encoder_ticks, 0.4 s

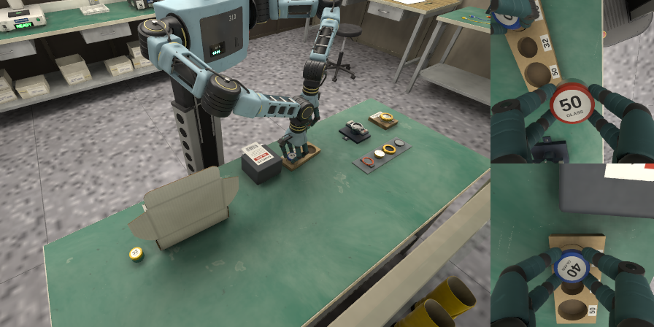R joints 73 4 -107 72 -101 69 81, 444 31 45, 0 -1 -100, -99 14 0, 22, tips 19 -19 130, 19 19 131, -19 19 131, -19 -20 131. L joints 99 45 -125 116 82 -61 50, 395 174 115, 0 0 -100, -93 37 0, 37, tips 18 26 131, 19 -27 131, -19 -27 131, -19 27 131. Torso joints 781. Base. Camera 819 -651 752, -48 52 -70, 74 67 -1
2884,2094,835,2870,894,2831,2969,22,19,-19,130,19,19,131,-19,19,131,-19,-20,131,3174,2561,622,3370,2987,1349,2613,37,18,26,131,19,-27,131,-19,-27,131,-19,27,131,781,0,0,2048

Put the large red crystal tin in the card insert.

2869,2085,828,2849,887,2817,2963,7,18,-11,128,22,4,125,-16,5,126,-16,-4,125,3174,2561,622,3371,2987,1349,2613,22,19,16,128,20,-10,126,-18,-10,126,-18,11,126,781,0,0,2048
